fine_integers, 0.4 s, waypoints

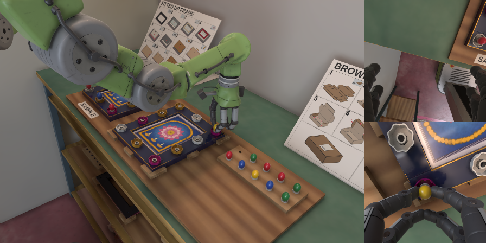R 600 -175 59, 1 0 -100, 45 89 0, 10, tips 19 -13 144, 18 14 145, -18 3 142, -18 -6 142. L 333 459 169, 0 0 -100, 17 -99 0, 126, tips 18 74 147, 18 -74 147, -18 -74 147, -18 74 147. Base. Camera -29 -626 584, 59 59 -56, 73 -68 5
60008,-17525,5865,7264,30514,54,1045,1859,-1286,14433,1842,1359,14468,-1842,300,14186,-1842,-640,14228,33315,45891,16870,31280,2658,61,12610,1840,7400,14657,1842,-7408,14653,-1842,-7408,14653,-1842,7408,14653,0,0,0

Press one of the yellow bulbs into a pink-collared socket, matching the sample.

59725,-17535,4665,7316,30607,49,34,1859,311,13734,1842,-1046,13363,-1842,-1400,13185,-1842,1160,13228,33620,45821,16825,31281,2654,11,12610,1840,7401,14657,1842,-7409,14653,-1842,-7409,14653,-1842,7408,14653,-11,-29,2
